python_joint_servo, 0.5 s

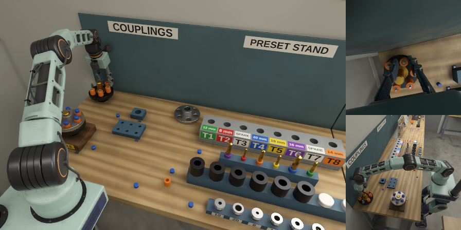R joints -27 63 -16 49 12 58 14, 719 233 89, 20 0 -98, 2 -100 0, 34. Torso joints 405. Base. Camera -225 -414 797, 72 21 -66, 28 -96 -1
arm.servo_j([-0.467, 1.098, -0.280, 0.857, 0.209, 1.014, 0.243])
arm.gripper.move(0.034)
torso.move(0.405)
base.move(0.000, 0.000, 0.000)

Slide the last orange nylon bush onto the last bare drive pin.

arm.servo_j([-0.462, 1.035, -0.278, 0.855, 0.198, 1.079, 0.226])
arm.gripper.move(0.035)
